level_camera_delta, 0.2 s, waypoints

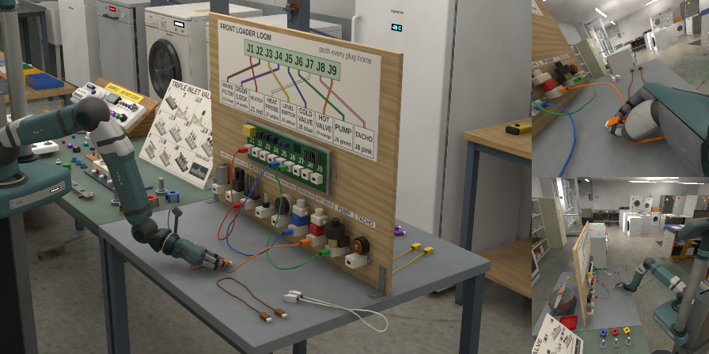R -129 977 2068, 83 46 32, 35 0 -94, 4, tips 15 33 124, 15 60 126, 6 45 67. Base. Camera 995, 0 33 94, 100 1 0

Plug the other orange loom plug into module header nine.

R489473491501503499496t501520493i503481493m500500497 B500500500
